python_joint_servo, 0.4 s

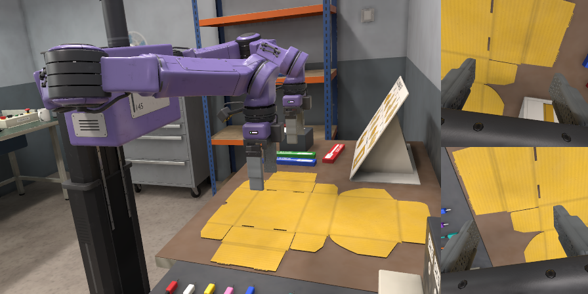R joints 101 44 76 102 -54 -98 86, 505 -171 162, 0 0 -100, 0 100 0, 94. L joints 102 44 74 101 -53 -97 85, 506 169 162, 0 0 -100, 0 100 0, 94. Torso joints 725. Base. Camera 729 -883 443, -39 88 -27, 92 38 -9
right.servo_j([1.757, 0.776, 1.321, 1.774, -0.940, -1.715, 1.497])
right.gripper.move(0.094)
left.servo_j([1.781, 0.766, 1.291, 1.771, -0.933, -1.692, 1.488])
left.gripper.move(0.094)
torso.move(0.725)
base.move(0.000, 0.000, 0.000)

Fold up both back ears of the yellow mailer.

right.servo_j([1.695, 0.738, 1.317, 1.679, -0.987, -1.656, 1.419])
right.gripper.move(0.055)
left.servo_j([1.718, 0.730, 1.288, 1.680, -0.980, -1.633, 1.412])
left.gripper.move(0.056)
